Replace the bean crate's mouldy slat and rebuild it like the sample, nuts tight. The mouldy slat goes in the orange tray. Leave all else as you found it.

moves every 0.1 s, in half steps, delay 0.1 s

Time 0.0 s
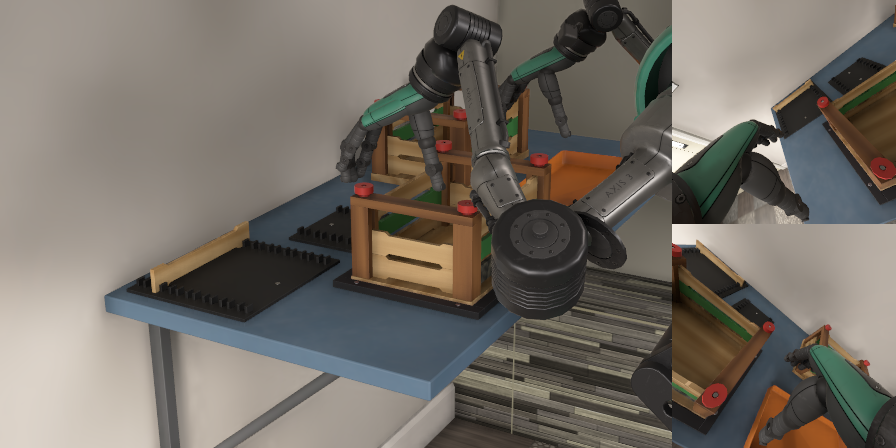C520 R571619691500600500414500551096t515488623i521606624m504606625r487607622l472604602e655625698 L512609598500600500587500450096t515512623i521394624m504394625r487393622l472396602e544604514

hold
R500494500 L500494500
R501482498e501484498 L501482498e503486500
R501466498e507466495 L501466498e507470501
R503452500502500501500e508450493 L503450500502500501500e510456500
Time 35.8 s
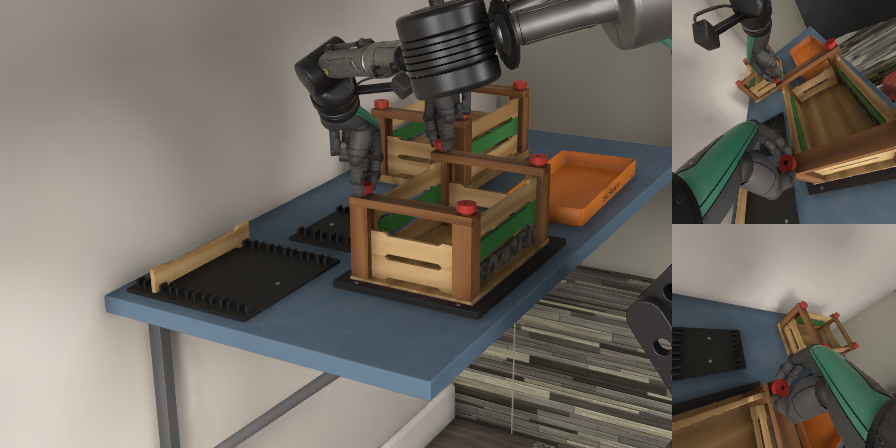C520 R535624691500600500468500595019t516529624i524563625m506563625r490540562l479540555e618555705 L501625637500600499477499403019t515470624i524436625m506436625r490460560l479461554e524555541

R500500500497430500500r500501497l500500498 L500500500501428498500l500499498
R500500500497430500500e548482523 L500500500500428500500
R500500500499430502500 L500500500500428500500m499510496r499499498l500499499
R500500500499424502500t500524491r500501498l500501498 L499500502500420500500
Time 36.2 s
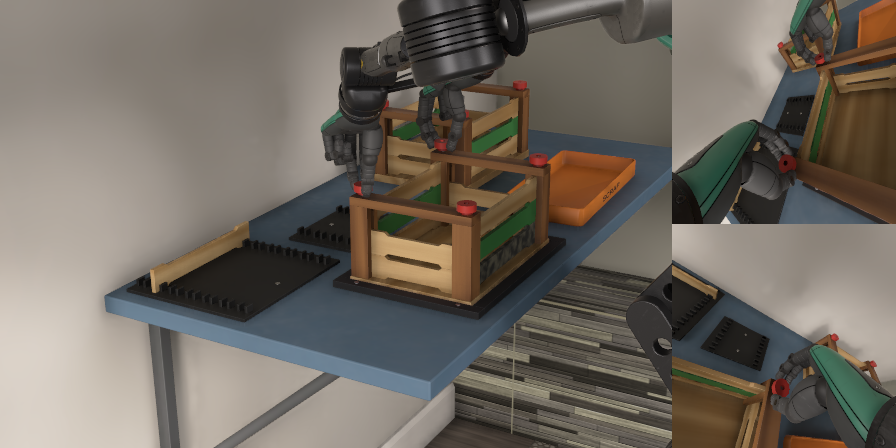C520 R535624691500600500424500566019t517530624i524564625m506563625r490540558l479540553e629552711 L502625637500600499529499404019t515470624i524436625m506436625r490459558l479460552e524551535

R501502498498414499500e534474515 L499500502502412501500
R500502500497412500500 L499500502502410501500
R500502500497422500500t501523492i498488496r500501499l500501499e506472505 L497500500502420501500t501479492r500499499l500499499
R500500500497432500500 L497500500500428500500
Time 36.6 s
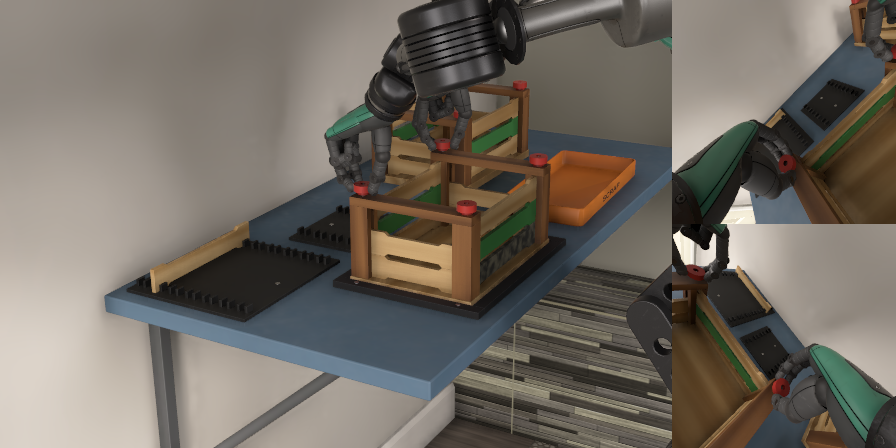C520 R535624691501600501401500511019t515530624i524564625m506564625r490541557l478541551e636547714 L502625637500600500578500437019t515470624i524437625m506436625r490458556l478459551e524555539

R500500500498436499500 L497500500500432500500
R499500502499434502500m499487495r499502500 L498500499498434499500
R499500502499432502500e491546492 L498498499498432499500e502514558
R500500500499430502500e487560487 L498500499498430499500t502480494i499508498m500509497r500499500
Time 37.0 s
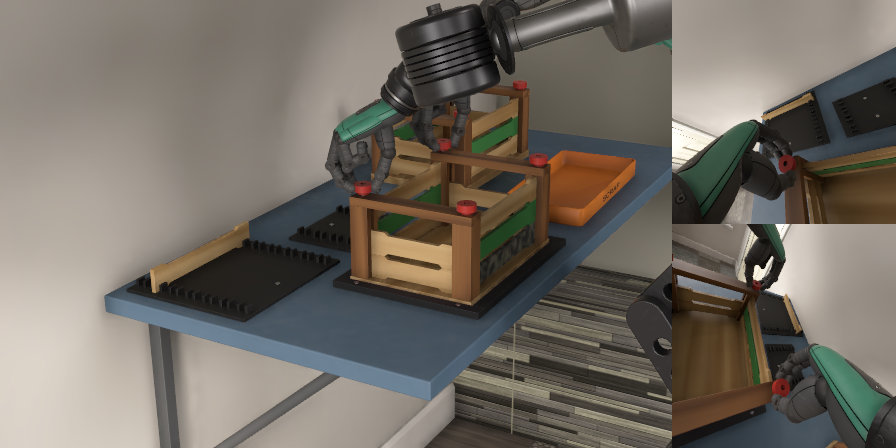C520 R535624691500600500407501464019t515530624i524564625m506563625r490542556l478541551e635546714 L502625637500600501598500482019t515470624i523437625m506436625r490457556l478458551e524559549

R500500500500420500500 L497500500498422499500t501486496i499506498m500507498
R499500502500404500500 L497500497498406499500t501484495
R497500500499392502500 L498500499500392500500e527522591
R497500500499386502500 L498500499498388499500
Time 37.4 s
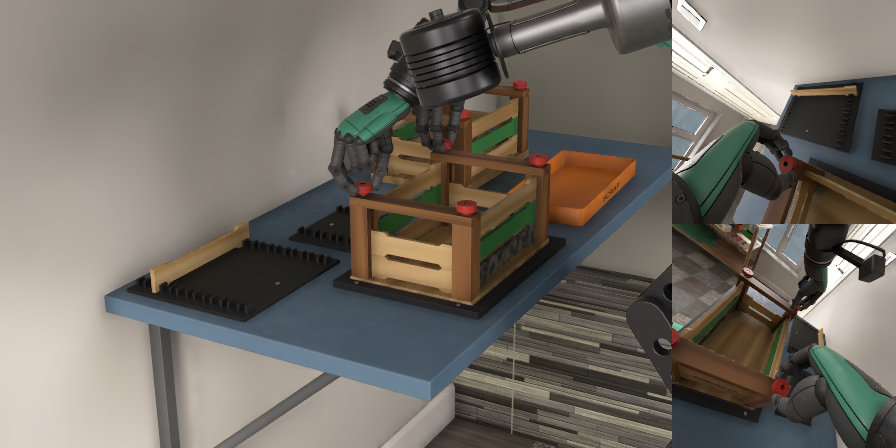C520 R536624691500600500434501425018t516530624i524564625m505563625r490543556l478542551e627556710 L502625637501600500595499531019t514471624i524437625m506436625r490457556l478458551e527563563

R498498499502394501500 L498500499498398499500t502481494i499507498m500508497e532506582
R498498499502412501500 L500500497498414499500t502479493i499508497m500509496e523486567
R498496499500442500500 L500496497499442502500t502478493i499509497m500510496e510474544
R500492500501472498500t499523492m500489495 L501492498499474502500
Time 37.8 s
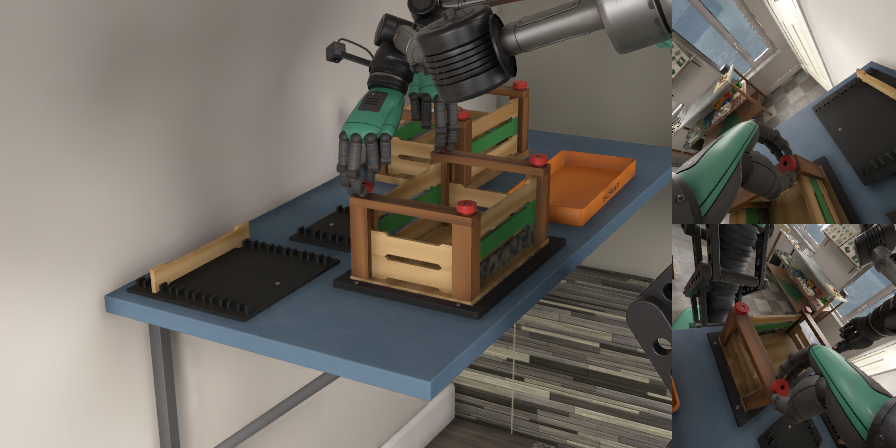C520 R535624691499600499511499401018t517530624i524564625m505562625r490543556l478542551e607557697 L501625637501600500541500591019t514470624i524437625m506436625r490457556l478458551e533564580

R500490500 L501490498500494500500
hold
hold
hold
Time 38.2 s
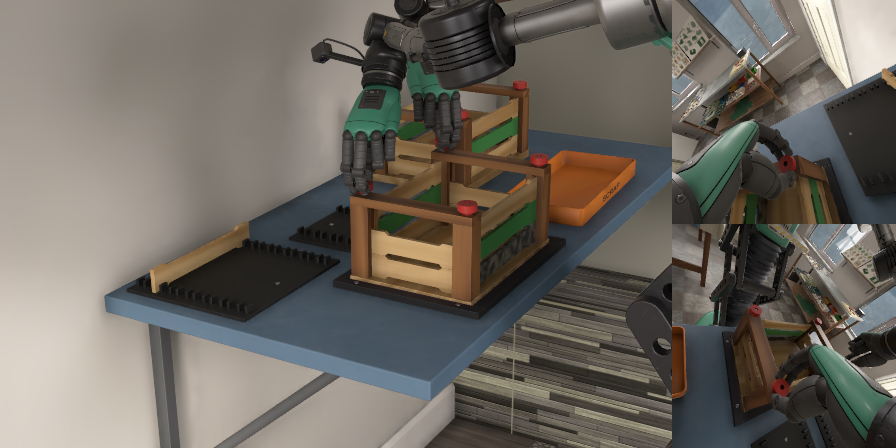C520 R536623691500600499524499403018t517530624i524564625m505563625r490543556l478542551e603557693 L502624637500600500530500595019t514470624i524437625m506436625r490457556l478458551e533562583

hold
R500498500t499512497i499494499m500494498 L500498497t501489497i499504499m500505498
R501500498502502501500t500499500i500499500m500499500 L503502497t501500500i500499500m500501500
R501500498502512501500i500501500m500501500 L503502497500510500500t500501500m500499500
R501502498501528498500t500499500i500502500m500502500 L503502497500528500500t500501500i500498500m500498500e486492479
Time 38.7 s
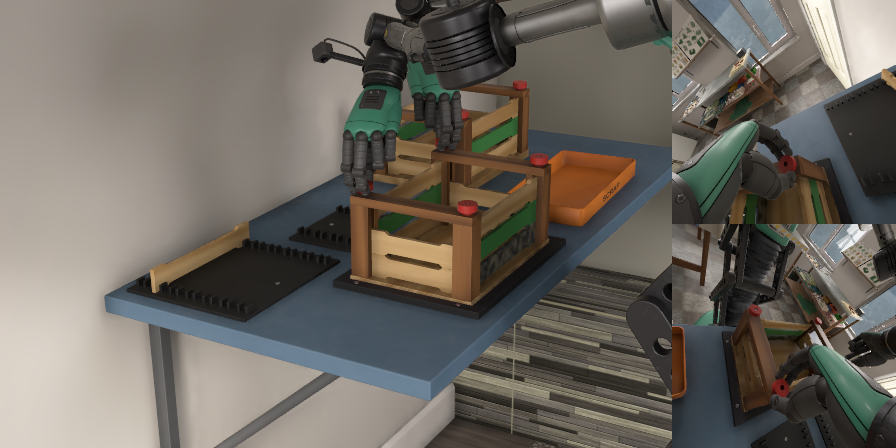C520 R536624691500600500522500403021t517528625i524564625m505563626r490543556l478542551e604557694 L502624637500600500531500595021t514472624i524436625m506435625r490457556l478458551e533562583

R500500500501562498500t500500499i500503500m500503500 L501500498500562500500t499501500i500498500m500497500
R503500500503594500500t500499500i500503500m500503500 L501498498500594500500t499501499i500497500m500497500
R506498499502610501500t500494500i500506500m500507500r500498503l500499503e616496573 L503498497500610500500t499506499i500494500m500494500r500502504l501502503e464476417
R504498498499612502500t499494500r500499503 L504498498502612501500t500506500r500501503l500501503
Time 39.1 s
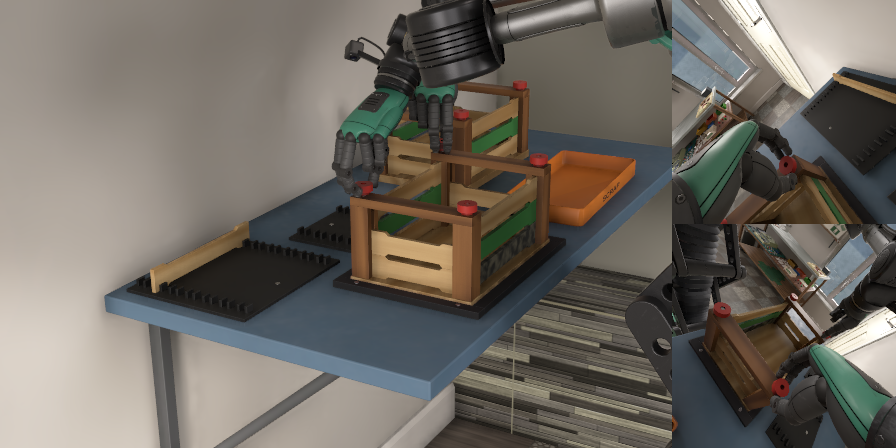C520 R536624691501600501472501404026t516526624i524568625m505567626r490543556l478541551e616558703 L501625637500600500574500568026t514474624i524434625m506432625r490457556l478458551e529560574

R501498498499604502500t499496500m501505500r500498506l501498506 L501500498502602501500t501504500i500495500r500502507l501502506
R500500497500596500500l501499503 L501500498500592500500i500498501r500500504l500501503e483474422
R498500499500588500500r500500504 L500500500500584500500r500500504
R500500500500580500500r500500502l500500502 L500500500500578500500r500500502l500500502
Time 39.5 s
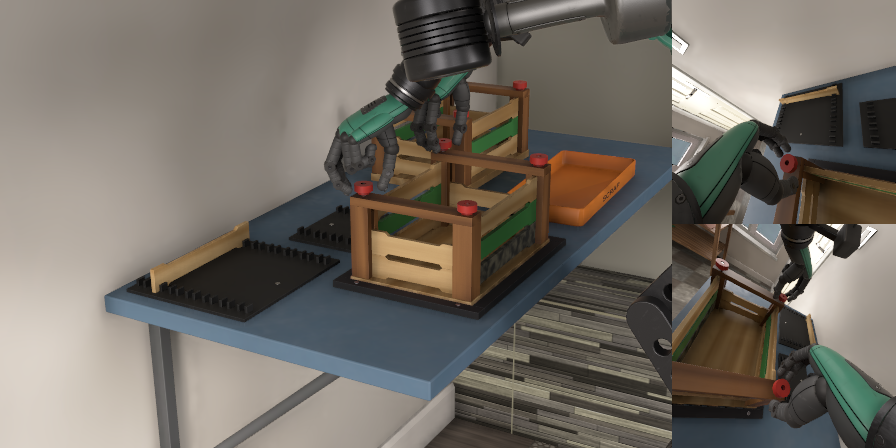C520 R536624691501600501415501447036t515521624i524572625m506572626r490541562l478539556e634555712 L502625637500600499600500502036t515479624i524428625m506428625r490459562l478460556e523555557

R501498498500574500500r500500502 L500500500500574500500r500500502e498480439
R501498498500574500500r500500502 L500498500501574498500r500500502
R500500500500580500500r500500502l501500502 L498498499501578498500r500500502l501500502
R499500502502584501500r500499501 L497500500500582500500r500501501
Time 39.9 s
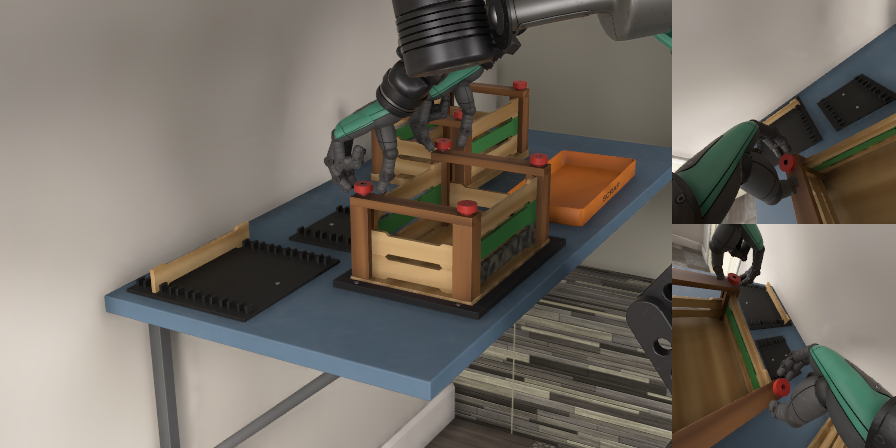C520 R536623691501600500400501499036t515521624i524572625m506573626r490541565l478539558e638551714 L502625637500600499586499449036t515479624i524428626m506428625r490459565l478460558e522551544

R497498500502580501500r500499501 L497500500500580500500r500501501e501470470
R499498502503574500500 L497500500501572498500
R499500502501570498500 L497498500501566498500
R499500502501568498500 L497500500501566498500
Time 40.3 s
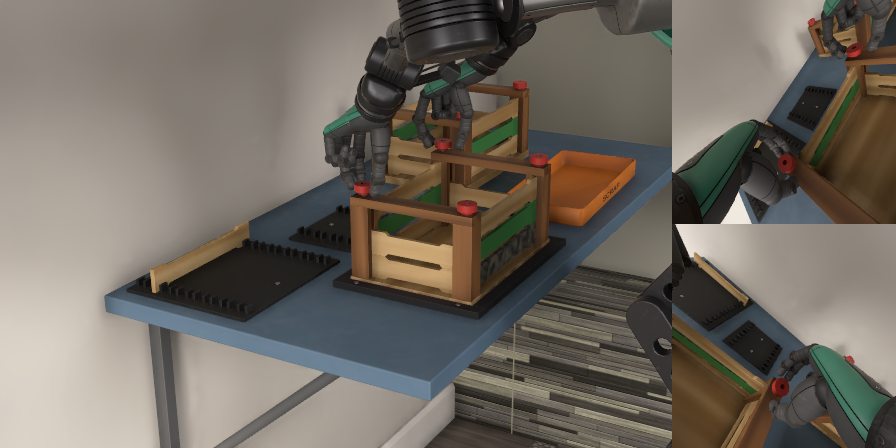C520 R536623691500600500414500552036t515521624i524572625m506573626r490540566l479539559e635554713 L502625637500600499546499411036t515479624i524428626m506428625r490460566l479460559e523546537

R500500500501566498500 L497498500501564498500
R500500500501564498500 L497498500500564500500
R500502500501564498500e449512474 L499498502500564500500e502540510
R500500500501574498500 L499498502500574500500e505564522
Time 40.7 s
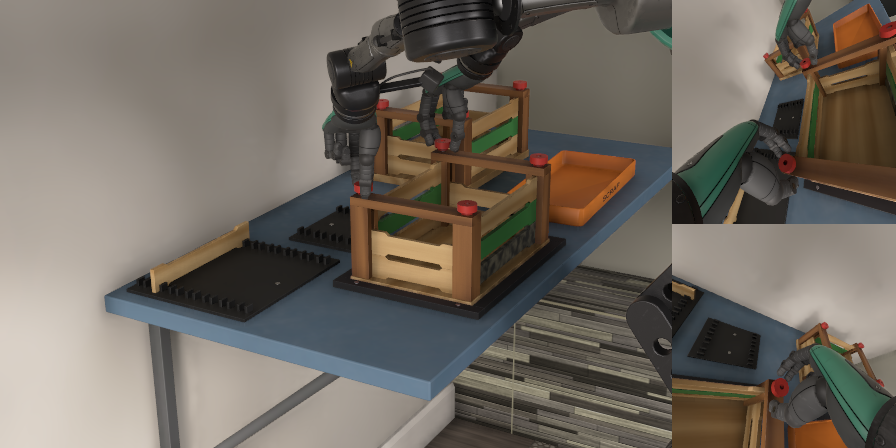C520 R536623691499600500447500585036t515521624i524572625m506573626r490540566l479539559e626559708 L502624637500600499502499400036t515479624i524428626m506428625r490460566l479460559e523545538

R499498502501588498500 L500500500501590498500
R500500500501600498500 L501500498503602500500
R500502500500608497500 L502500501503610500500
R500500500500612497500e430518431 L502500501500612500500
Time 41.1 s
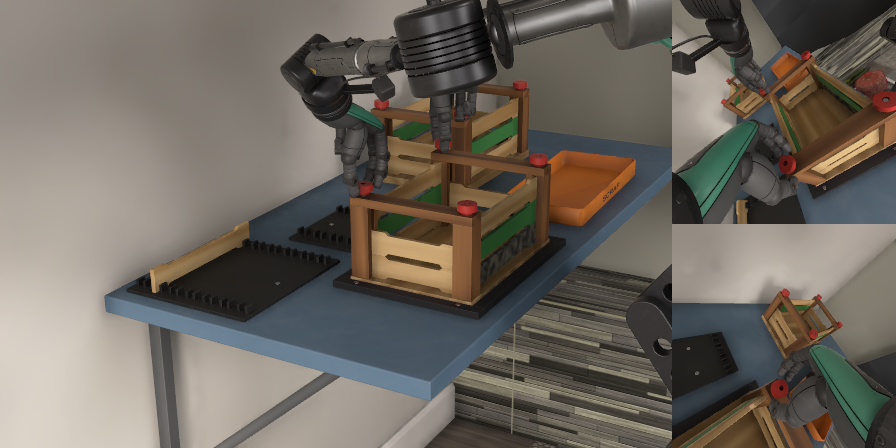C520 R536623691499600500510500599036t515521624i524572625m506573626r490540566l479539559e614563700 L502625636500600500440500420036t515479624i524428626m506428625r490460566l479460559e523556547

R500500500501610498500e432492435 L500498503500612500500
R500498500501588498500e446474452 L499496502499590502500
R501498498500548500500 L500496500499548502500
hold
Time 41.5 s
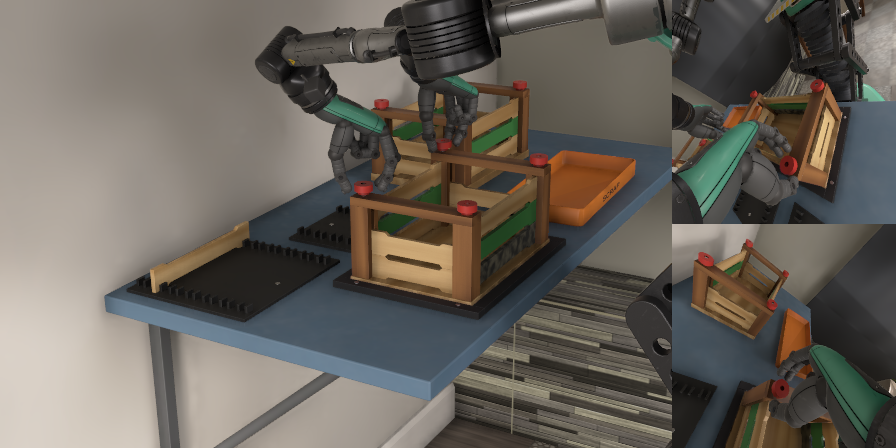C520 R535623691500600500572500570036t515521624i524572625m506573626r490540566l479539559e600563687 L502624637501600501403501476036t515479624i524428626m506428625r490460566l479460559e527557572

R501498498
hold
hold
R499502502t500503500i500498500m500497500 L499500502t500499501i500503500m500502500
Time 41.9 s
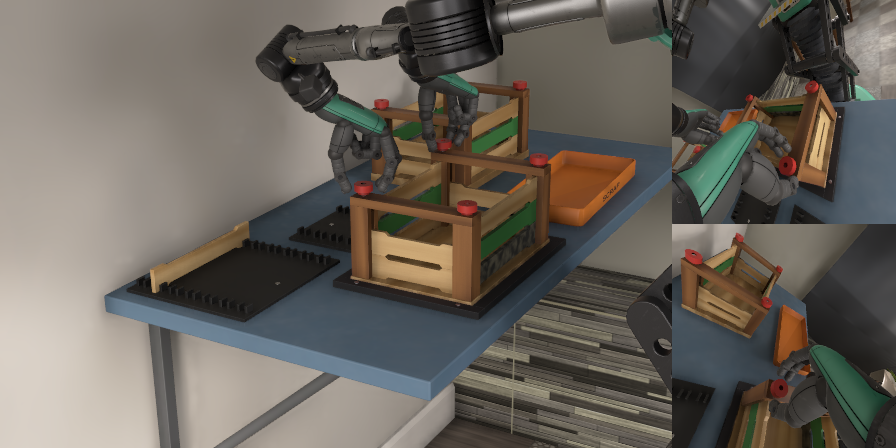C520 R536623691500600500573500568036t515521624i524572625m506573626r490540566l479539559e599562686 L502624637501600500402501478036t515479624i524428626m506428625r490460566l479460559e528557575

Rt500508500i500492500m500491500 L497500503t500493501i500509500m500508500
R500502500t500507500i500493500m500494500 Lt500489500i500506500m500512500
R500500500500494500500t500507498i499496499m500496498r500500499 L500498500500496500500t500489500i499507500m500505500
R500500500500472500500t501515496i499494498m500494497r500500497l500500498 L501498498500474500500t500495500i499505500m500505500
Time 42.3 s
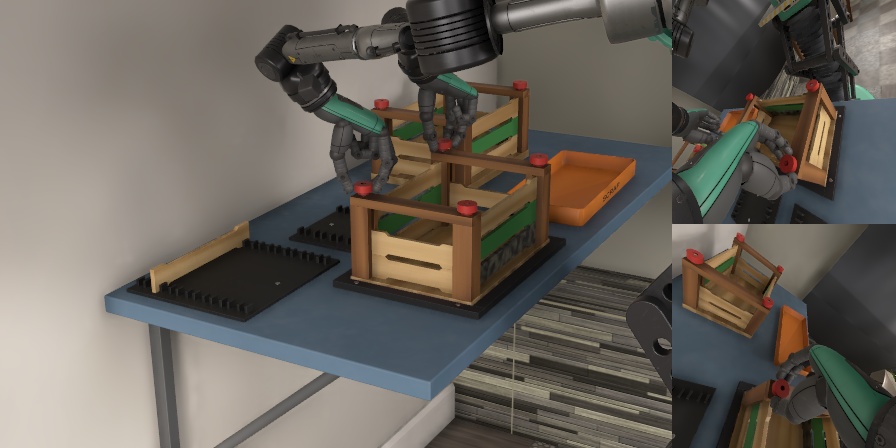C520 R535624691500600500573500569024t515527625i524565625m506566626r490540566l479539559e599562686 L501625637500600500402500478022t515472625i524435626m506436626r490460566l479460559e528557576

R502498501500446500500t501520493i499492497m499492496e525488536 L501500498499446502500t501492498i499506499m500504498r500500499
R502498501500418500500t501514496i499494498m500494498r500500497l501500497 L501500498499416502500t502483494i499509496m499509496r500500497l500500498e475500390
R503498503500398500500t501516495i499494498m500493497r500500497 L501500498500396500500t503476491i498513495m499512494
R504498501500388500500t501518494i499493498m500492497l501501498e566470568 L500500497500388500500r500500497l501500497
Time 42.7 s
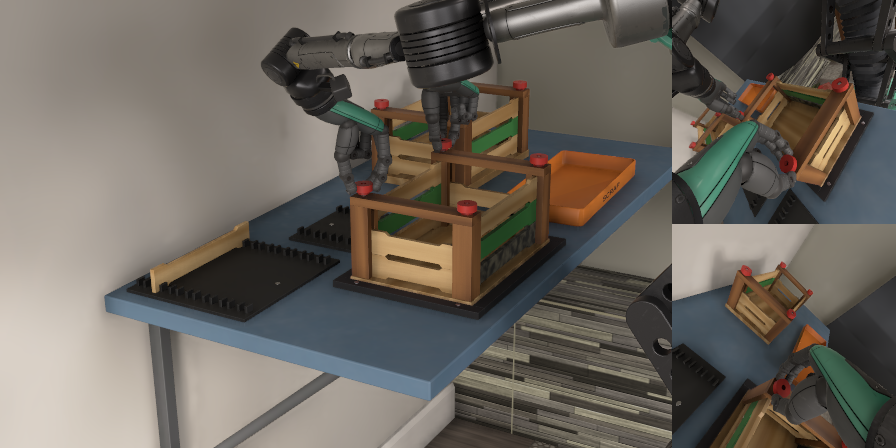C520 R535624691500600500535500594020t516530624i523564624m506565624r490540563l479539557e604560693 L501625637500600499422499438020t514471624i524437626m506436625r490460564l479460558e525557562

R503498503500388500500t501521493i499492498m499491497r500500497l500500498 L500498500502388501500t504476491i498514496m500513495r500500497
R503498503499402502500l500500498 L500498500502400501500l501499498e500470420
R503500503499416502500t500522493i499491498m500491497r500501497l500500498 L501498498503416500500r500500497l500500498
R503500503500424500500r500501497l500501498e555478534 L501500498500424500500
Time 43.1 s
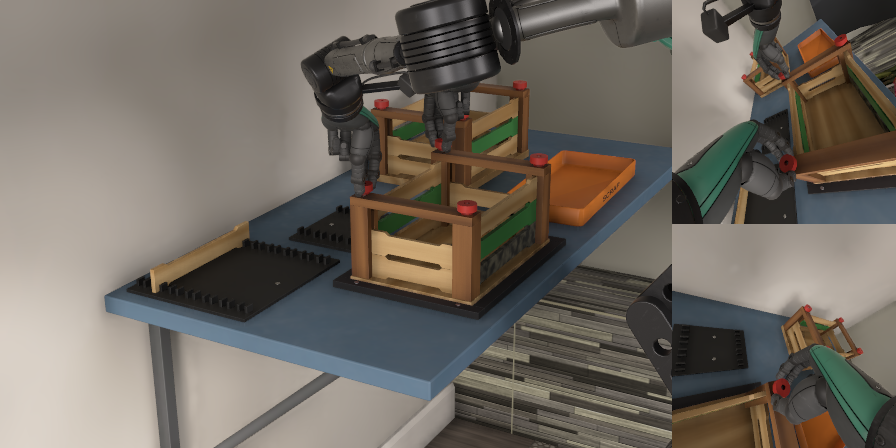C520 R535624691500600500462500593019t516530624i523564625m506564624r490540560l479540554e617555705 L501625637500600499485499401019t515470624i525437626m507437625r490460561l479460555e523554541

R502500501500428500500l500501498 L501500498500426500500r500500497l500500498e501478480
R500500503497430500500 L501500498500428500500
R502500504497428500500m499490496r500501499l500501499 L501500498500428500500r500499498l500499498
R503500503499422502500e546482519 L500500500499422502500
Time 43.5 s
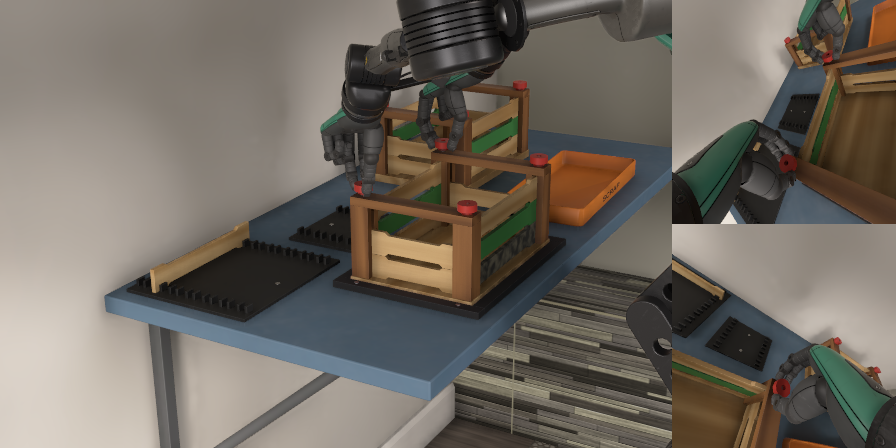C520 R535624691501600500421501561019t516530624i524563625m507564625r490541557l478541552e628551711 L502624637501600500536499407019t514470624i525437626m507437625r490460558l479460553e524549536

R502502501499412502500 L499500502500412503500
R502502501497412500500r500501499l500501499e522466510 L499498502500410503500t504476492r499499499l500499499
R500500503497420500500 L499498502499420502500
R500500503499430502500 L499500502500430500500
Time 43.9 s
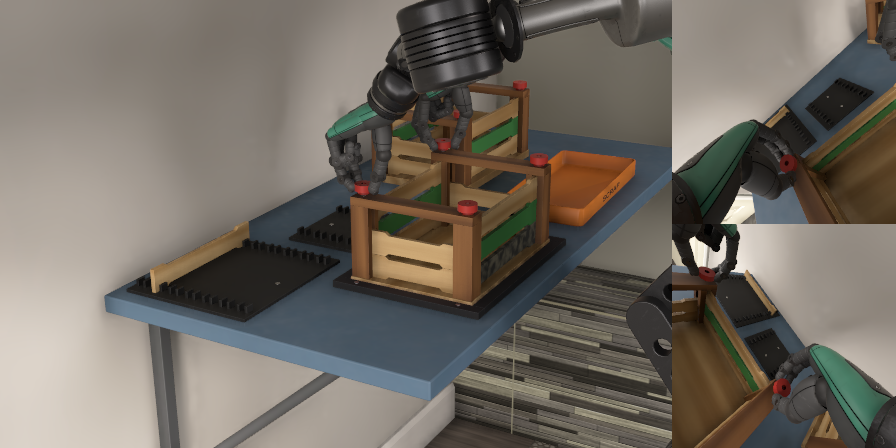C520 R536624691501600500400501505018t515531624i524563625m506565625r490542556l478542551e635546714 L502624637501600500583500444019t515471624i525437626m507437625r490459557l478459552e524553539

R500500503499434502500 L499498502500432500500m499511495r500499499
R497500503499434502500 L499498502499432502500
R497500503499432502500e491544492 L499500502497432500500e502514561
R499500502499432502500e484560487 L499500502497432500500
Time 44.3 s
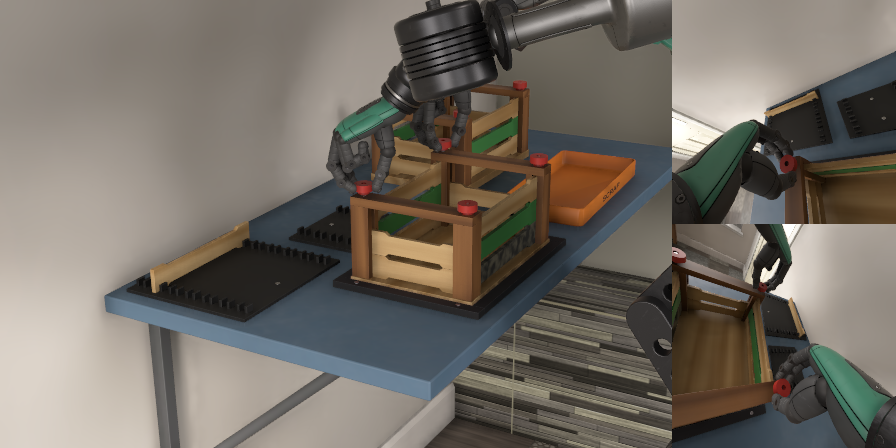C520 R536624691500600501409501458019t515530624i524563625m506564625r490543556l478542551e635546714 L502625637500600501599500489019t515471624i525438626m506438625r490458556l478458551e524558549

R499500502497422500500 L499498502499422502500
R497500500497406500500 L497498500500406500500
R497500500499394502500 L497500500498394499500e527524591
R497500500499388502500 L499500502498388499500
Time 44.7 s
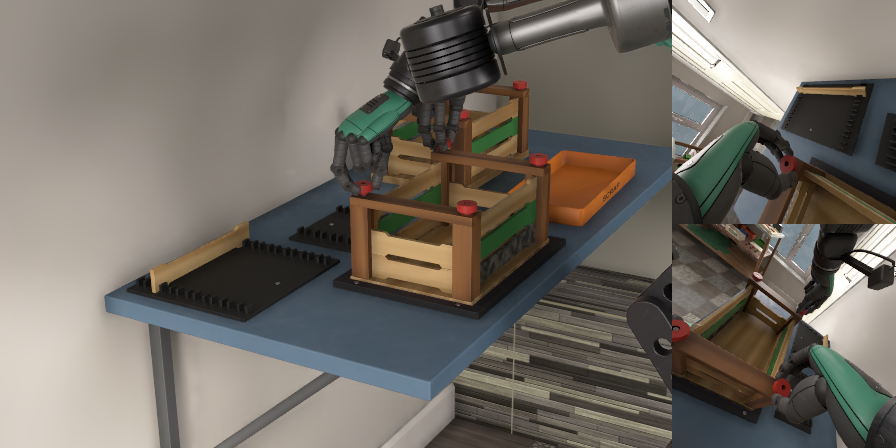C520 R536624691500600500449500414018t515530624i524563625m506564625r490543556l478542551e628556710 L502625637500600501588499547019t515472624i525438626m506438625r490458556l478458551e526562563

R497500500500396500500 L499498502498394499500
R497500497498412499500 L500500500498412499500e525494571
R497496497500438497500 L500496500497438500500e513474551
R498492496501468498500 L500492500497468500500
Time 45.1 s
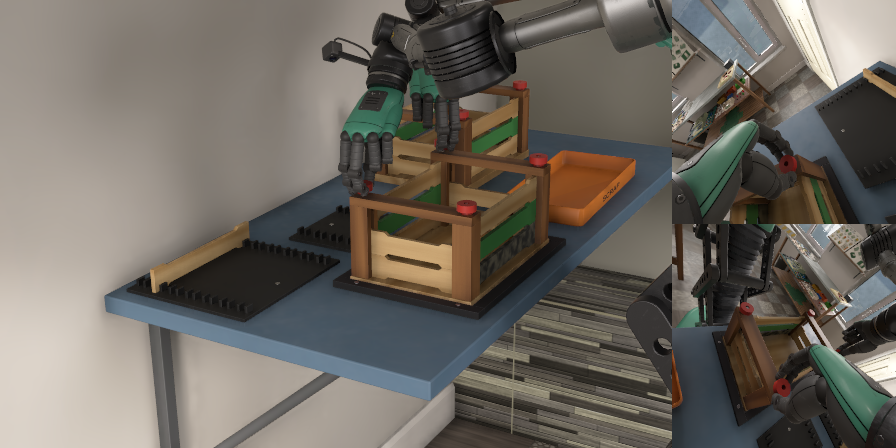C520 R536624692500600499515499401018t516530624i524563625m506564625r490543556l478542551e608557698 L501624637500600500538500593019t514471624i525438626m506437625r490458556l478458551e532564579

R500490497 L500490500
R500490497
Rt501520493i498490497
L498492499
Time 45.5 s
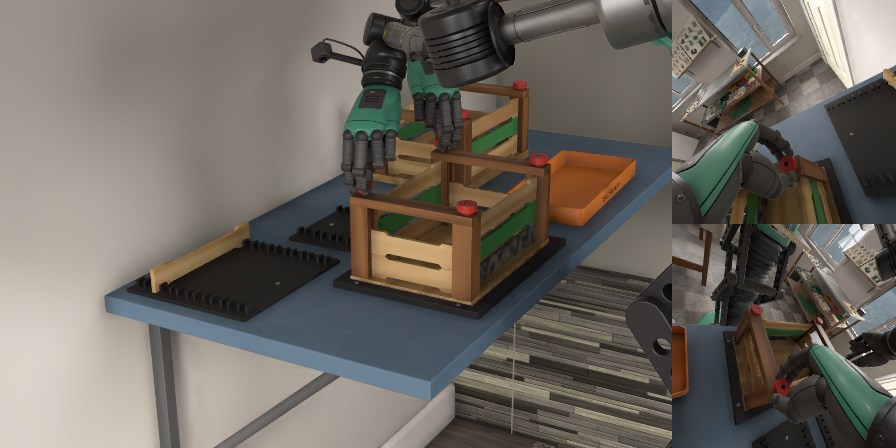C520 R536623692500600500524500403019t516531624i524564625m506565625r490543556l478542551e604557694 L502624637500600499530500595019t514471624i525438626m506437625r490458556l478458551e533562583

Lt505475491r500499499
hold
R500496497t500511497i499494498m500494498 L498496499t503486496i498507498m500507497
R500500497t500501500i500499500m500499500 L500498497t500499500i500501500m500501500r500501500
R500502497500506500500t500499500i500501500m500501500 L501500498502506501500t500501500i500499500m500499500
R500500497500516500500t500499500i500502500m500502500 L501500498500516500500t500501500i500498500m500498500
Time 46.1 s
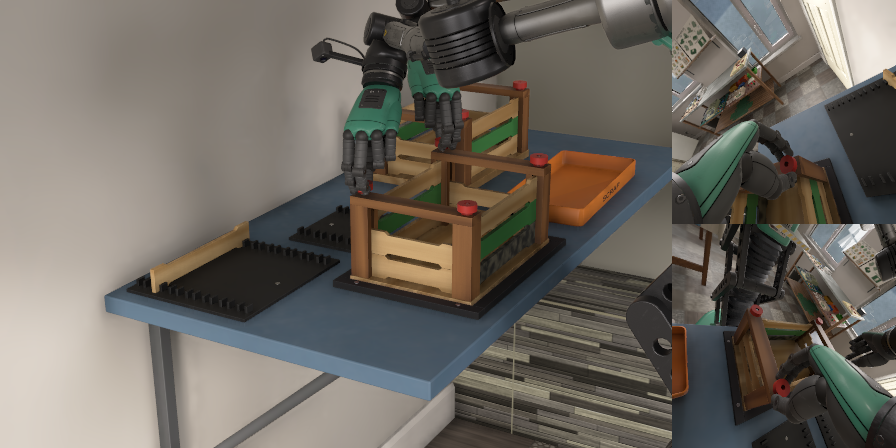C520 R536624691500600500523500403021t516529624i524564625m506565625r490543556l478542551e604557694 L502624637500600500530500595021t514473625i525437626m506436626r490457556l478458551e533562583

R501500498500540500500t500499500i500503500m500503500 L501500498500540500500t500501500i500498500m500498500e483488473
R503500500500576500500t500499499i500503500m500503500 L501500498500576500500t500502500i500497500m500497500
R504500498500602500500t500495499i500506500m500505500r500498502l500499501e607500574 L501500498500602500500t500507500i500492500m500493500r500500503l500501501
R504498498500614500500t499495500r500498506l501497503 L503500497500612500500t500506499r500501503l500500503
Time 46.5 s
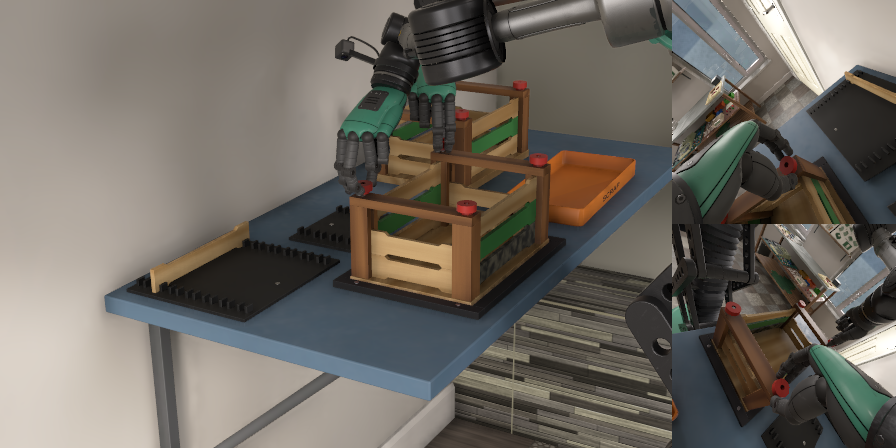C520 R535624691500600501485501401026t516527624i524567625m506568625r490542556l478542551e613558701 L501624637500600500565500576026t514475625i525434626m506434626r490458556l478458551e529560577

R503498500500610500500i500504500r500500505l501498506 L503498497500608500500t500503500i499495500r500502507l500501503e472470413
R501500498500600500500r500499504l501499504 L501500498500598500500r500501505l501503504
R500500500500592500500t500499500r500500502l500500502 L500500500500590500500l501502505
R500500500500584500500r500500502l500500502e535466518 L500500500500582500500r500500502
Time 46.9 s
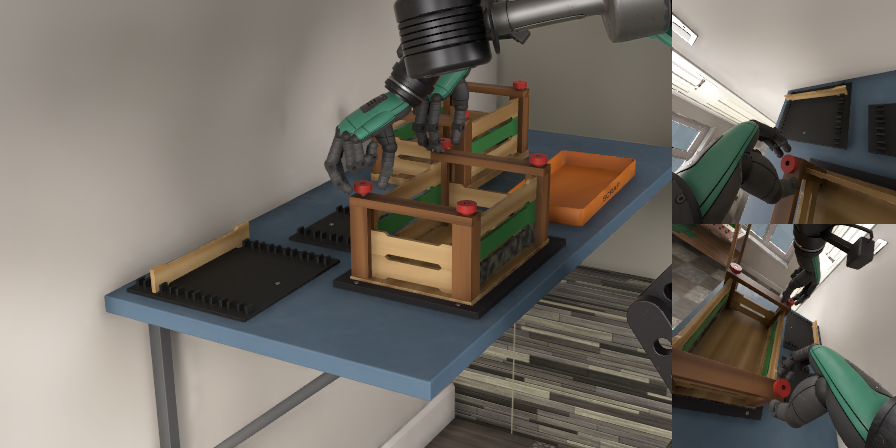C520 R536624691501600501421501439035t515522624i524572625m506572625r490541562l479540556e632555712 L502624637500600499599500511037t514480625i524428626m506428626r490460563l478461556e524555559

R501500498500576500500r500500502 L500498500503574500500r500500502e495478437
R501498498500572500500e513488506 L500500500501570498500r500500502l500500502
R501498498500574500500r500500502l500500502 L498498499500572500500r500500502
R500500500500578500500r500500502 L500498500500576500500
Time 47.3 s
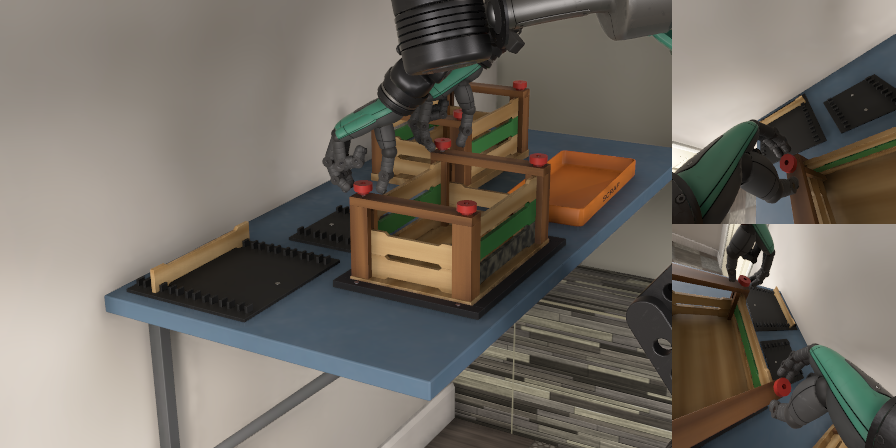C520 R536623691501600500401501489036t515521624i524572625m506572625r490540564l478540558e638550714 L502624637500600499590500457036t514479625i524428626m506428626r490460565l479461559e522551546

R497500500502580501500 L498500499501578498500
R496498502502578501500 L498502499501576498500e501472473
R499498502503572500500l501499501 L497500500501570498500
R499500502501568498500 L497498500501568498500
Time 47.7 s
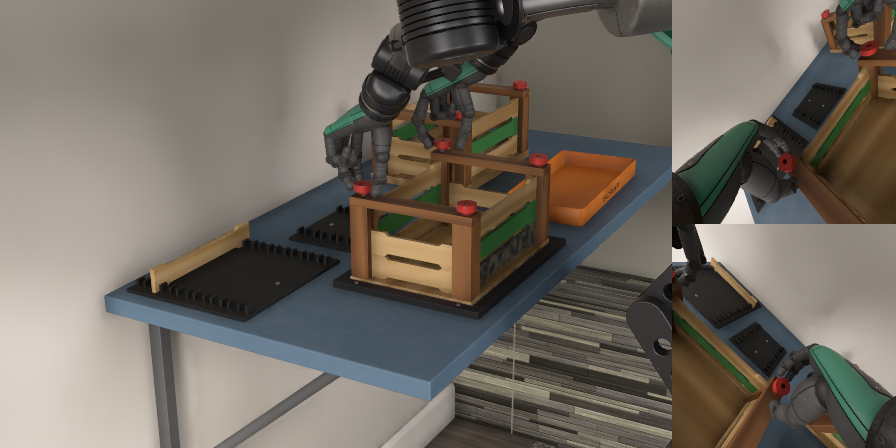C520 R536623691500600500410500543036t515521624i524572625m506572625r490541566l478540559e636553713 L502624637500600499554500416036t514479625i524428626m506428626r490460566l478461560e523547538

R500502500501568498500 L497500500500566500500
R499500502501566498500e452512480 L497498500500564500500
R500500500501564498500 L497496500500564500500
R500498500501564498500 L499498502500564500500e503548513
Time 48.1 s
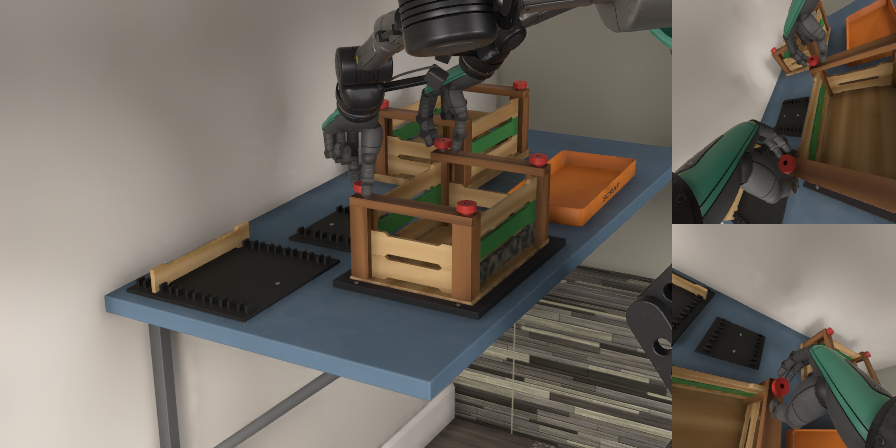C520 R536623691500600500435500576036t515521624i524572625m506572625r490540566l479539560e628557710 L502624637500600499516500401036t514479625i524428626m506428626r490460566l478461560e523544538

R500500500501576498500 L502500501501576498500e507568523
R499500502501592498500 L501502498501592498500
R500502500501604498500 L498500499501606498500
R500500500501610498500e429524435 L499498502502612501500
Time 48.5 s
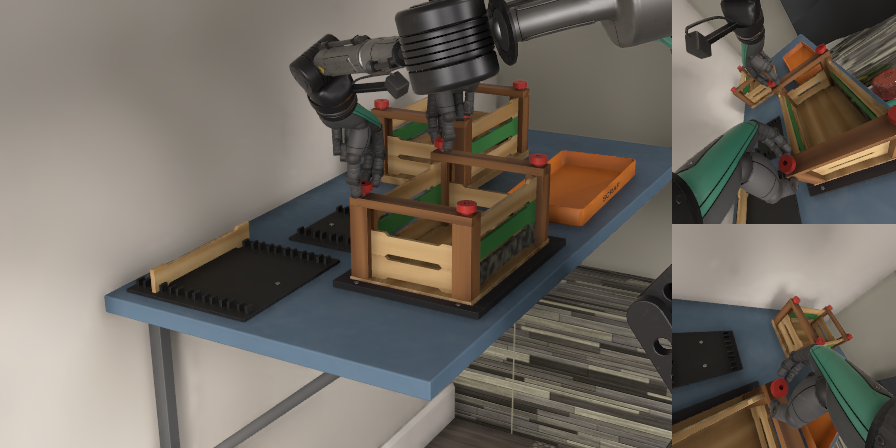C520 R535623691499600500495500600036t515521624i524572625m506572625r490540566l479539560e616561702 L501624636500600500454500411036t514479625i524428626m506428626r490460566l478461560e523555543

R500500500501610498500 L500500503502612501500
R500500500500608497500e433492436 L502498501499610502500
R504500498500580497500e450478457 L502496501499582502500
R502496501502538501500 L500496500499540502500
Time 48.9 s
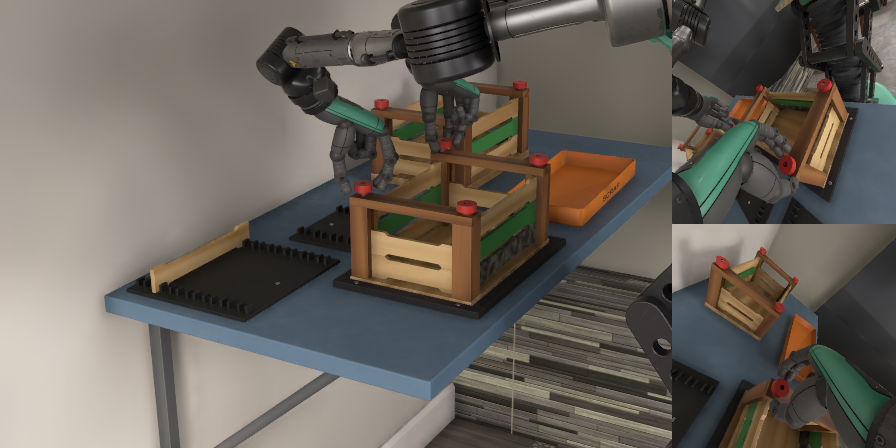C520 R536624691500600500566500575036t515521624i524572625m506572625r490540566l479539560e602564689 L502624637501600501405501470036t514479625i524428626m506428626r490460566l478461560e526558568

R501498498500510500500
hold
hold
Lt501498500i500503500m500501500
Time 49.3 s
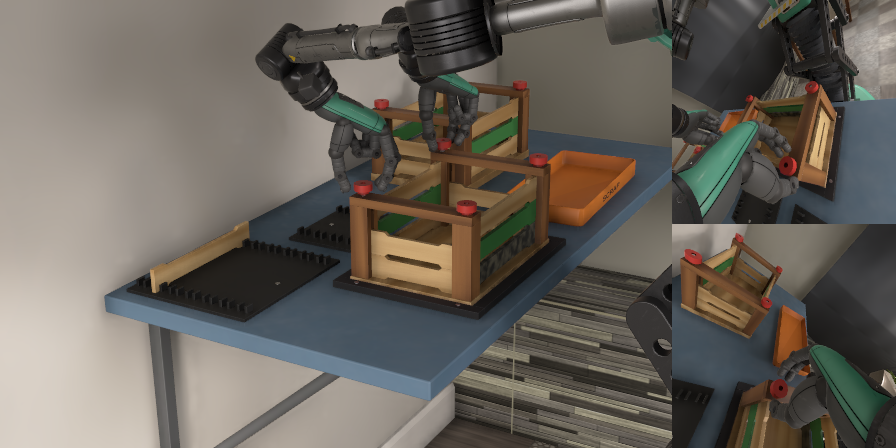C520 R536623691500600500573500568036t515521624i524572625m506572625r490540566l479539560e599562687 L502624637500600501402501479036t514479625i524428626m506428626r490460566l478461560e528557574

R499500502t500506500i500494500m501494500 L499502502t501492500i500507500m500507500
R496500502t500511500i500489500m500489500 L499502502t500488500i500507500m500511500
R497500500t500511500i500489500m500490500 Lt500494499i500507499m500506499
R500500500500496500500t500505499i500498499m500498499l500500499 L500500500500496500500t500499499i500506499m500506499
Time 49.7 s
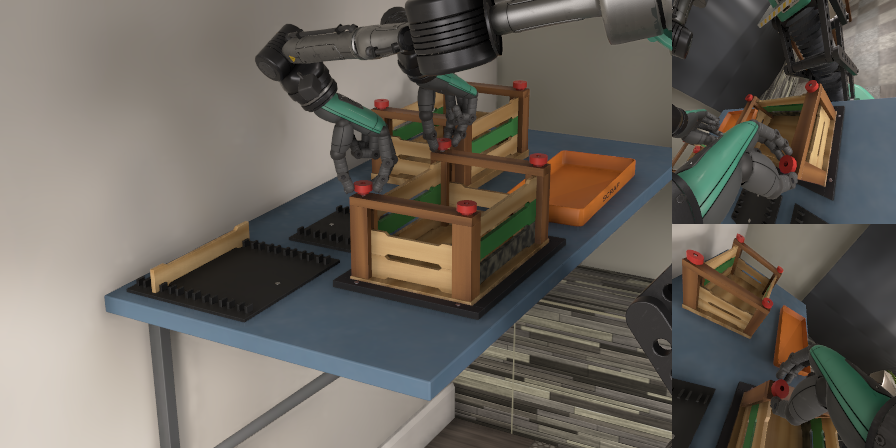C520 R535623691500600500573500568022t515528624i524565625m506565626r490540566l479539560e599562686 L501624637500600500402500479022t515472625i524434626m506435626r490460566l478461560e528557575

R500500500500476500500t501512496i499497498m500495497r500500498l500500498 L500500500500476500500t501492497m500503498r500500499l500500499
R500500500500452500500t502521492i498493497m500491495r500500497l501500497 L498500499500452500500t501484496i499507498m500506498r500500497l501500497
R502500501500426500500t501518494i499493498m500492496e538484549 L498498499500426500500t502480494i498508497m499507497e479498406
R502500501499410502500t501514496i499495499m500493498r500500497l501500497 L500498500500410500500t503479493i498510496m499509496r500500497l501499497
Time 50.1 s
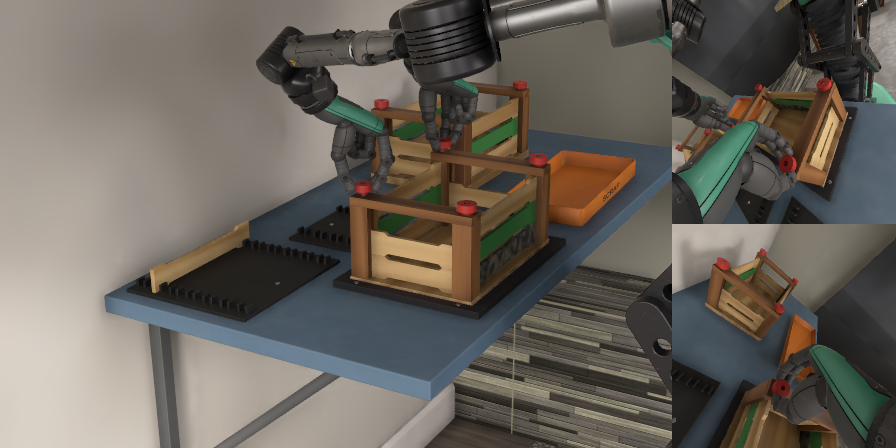C520 R535624691500600500555500584019t516530623i523563625m506564625r491540564l479539558e601562689 L501625637500600500410500457020t514471624i524436626m507436625r490460564l479461558e526558569

R503498500499402502500t501516495i499494498m499492497r500500497 L501498498500402500500t503478492i498512496m499511495r500500497l501499497
R503500500500402500500t501518494i499493498m499491497l500500497e560474559 L501498498500400500500t503478492i498513496e494486395
R502500501500406500500t500520493i499492497m500491496r499500497 L500498500500404500500r500500497l500500498
R502500501497412500500t500522493i499490497m500489496l500500498 L500498500502408501500r500500497l500500498
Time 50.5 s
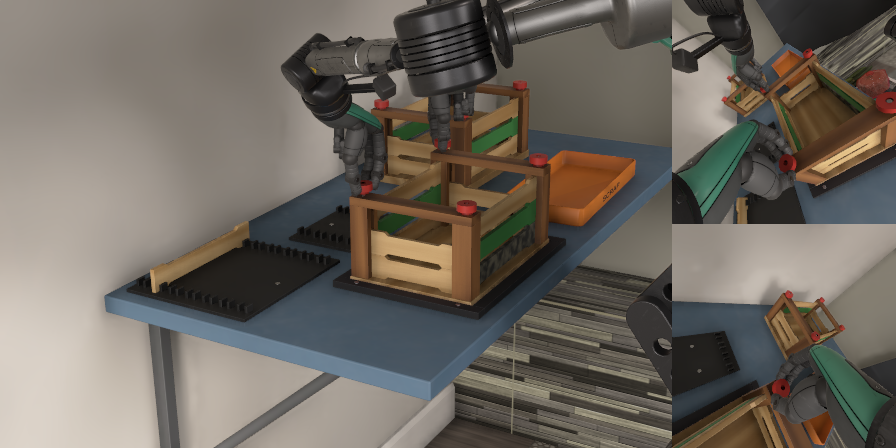C520 R535623691500600501488499599019t517530624i523563625m506564625r491540560l479539554e612557701 L501625637500600499458499409018t515469624i524436625m506437625r490460561l479460555e523556547

R502500501497418500500r500501497l500501498e558476539 L500498500502416501500
R502500501499424502500 L500498500503424500500r500499498l500499498
R502500501499430502500 L502500501501430498500e502490481
R502500501499428502500t499521492r499501499l500501499 L502500501500426500500e507524485
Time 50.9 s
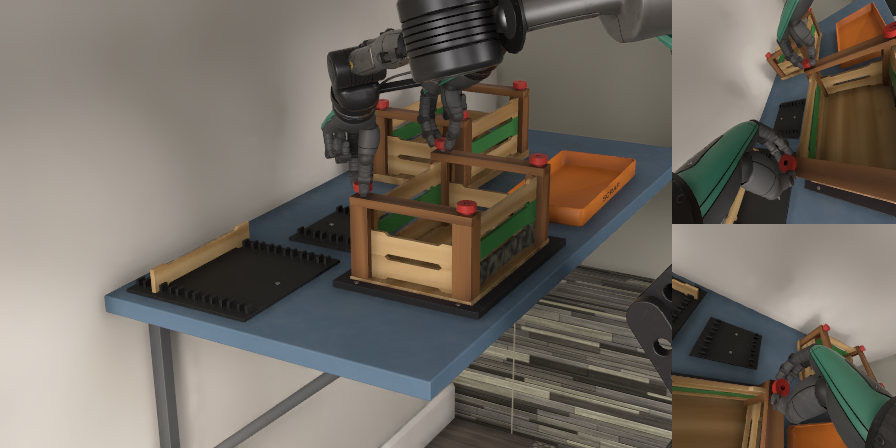C520 R535623691500600500436500576018t517531624i523563625m506564625r491541557l479540552e624552709 L501624637500600500515500401018t515469624i524436625m506437625r490459558l479460553e523550537

R502502501497422500500 L502500501500420500500r499499499l500499499e512550492
R502502501497416500500 L500498500500414500500
R502502501497410500500r500501499l500501499 L497498500500408500500
R502502501497412500500e512466507 L497500500500410500500r500499499
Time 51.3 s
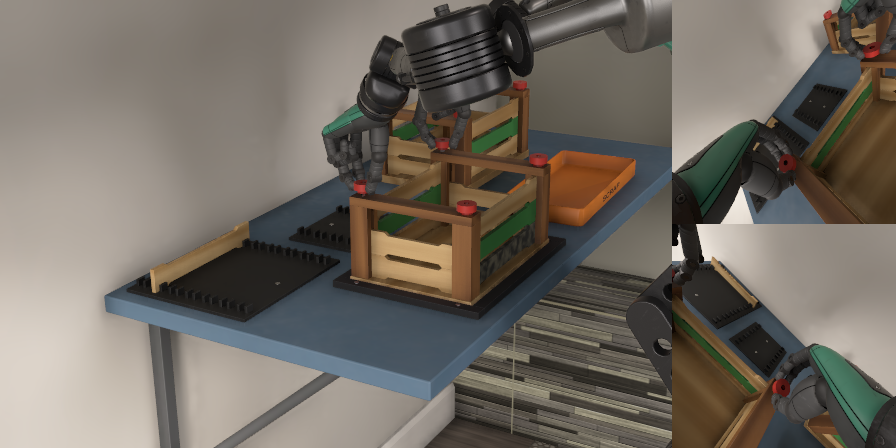C520 R535623691501600500407501537018t516531624i523563625m506564625r490542557l478541552e634549713 L502624637501600500560500420018t515470624i524436625m506437625r490458557l478459552e525557535

R500502503499424502500 L497500500499422502500
R499498502499444502500 L498498499499442502500
R499494502499470502500 L498494499499468502500
R497492500 L498492499t503479493m500508497r500499499
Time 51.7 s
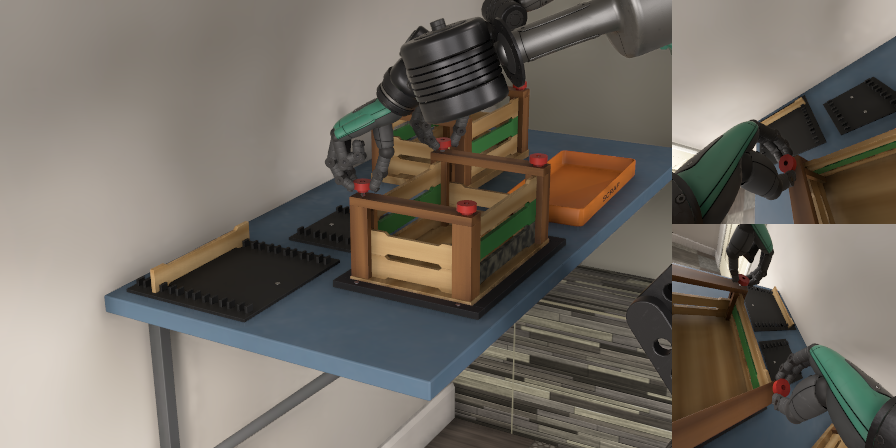C520 R536623691500600501401501483018t515531623i523563625m506565625r490542556l478542551e636544714 L502624637500600501593500463018t515470624i524436625m506437624r490458556l478458551e525562543

Rt499515495i499493498m500490496r500501499 L500494500498498499500t502483495i498510497m500506498
Rt499513496i499494498m500491496 Lt503481494i498511496m500507497
R500498500i499494499r500501500
Rt500514496 Lt502484496i498510497m500506498
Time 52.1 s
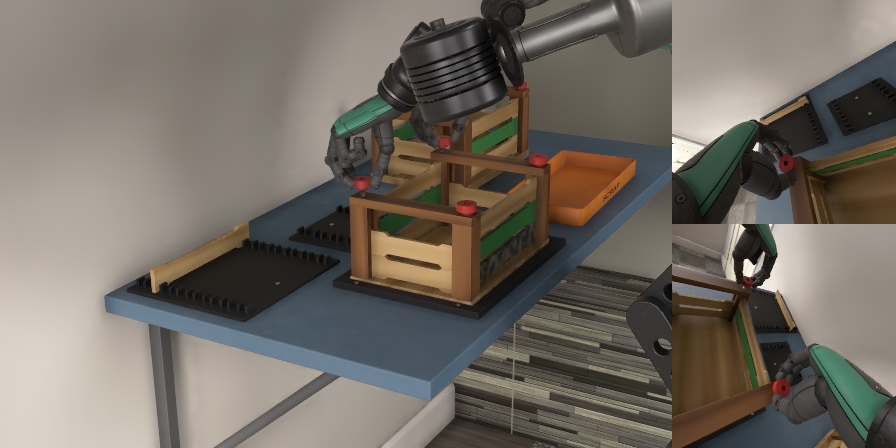C520 R535622691500600500402500479019t514530624i523563624m506565625r490543555l478542551e636544714 L502623637500600500595500467019t515470624i524436625m506437625r490457556l478458551e525562544

hold
Lt502484495
R500498500 L501500498
hold
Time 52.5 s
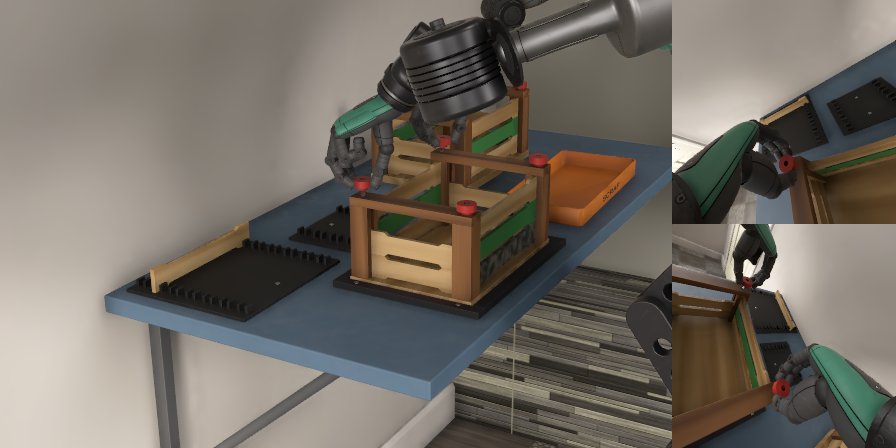C520 R535622691500600500402500479019t514530624i523562625m506565625r490543556l478542551e636544714 L502623637500600500595500467019t515471624i524436625m506437625r490457556l478458551e525562544

hold
hold
R502480501 L500480497500502500500
R504464508 L496464489500506500500
